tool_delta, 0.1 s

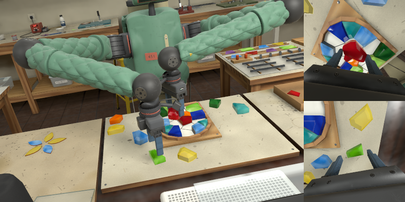R -55 513 730, 0 100 0, 32 0 -95, 75. L 29 495 927, 1 100 0, -51 0 86, 68. Camera 1371, -6 43 90, 99 13 0

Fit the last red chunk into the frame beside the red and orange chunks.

R500500500500500500500 L500500505500500485490
